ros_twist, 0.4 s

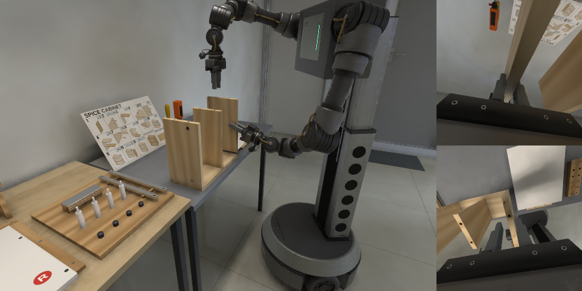R 536 -40 1095, 0 0 -100, -49 -87 0, 28. L 464 1 917, 81 -47 35, 50 87 0, 16. Base. Camera 542 1071 1279, 0 -92 -40, -100 2 -3

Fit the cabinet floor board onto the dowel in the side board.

right_twist: {linear: {x: 0.000, y: 0.000, z: 0.000}, angular: {x: 0.00, y: 0.00, z: 0.00}}
right_gripper: {position: 0.028}
left_twist: {linear: {x: 0.000, y: -0.002, z: -0.019}, angular: {x: 0.00, y: 0.00, z: 0.00}}
left_gripper: {position: 0.000}
cmd_vel: {linear: {x: 0.000, y: 0.000}, angular: {z: 0.000}}
